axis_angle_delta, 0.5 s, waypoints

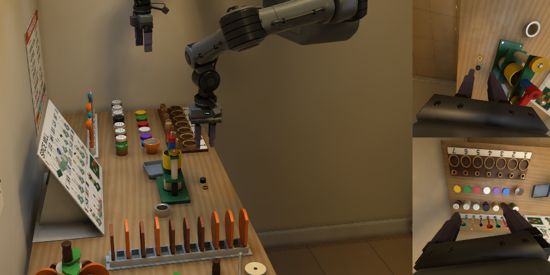R 361 -534 344, 0 0 -100, 0 100 0, 94. L 355 24 164, 1 0 -100, 97 -24 1, 32. Base. Camera 1014 1463 868, -38 -83 -40, -91 41 1

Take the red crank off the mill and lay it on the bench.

right position: 0.0 0.0 0.0
left position: 6.1 -1.5 8.8; rotation: 0.05 0.11 -0.99 0.5; gripper: 3.7
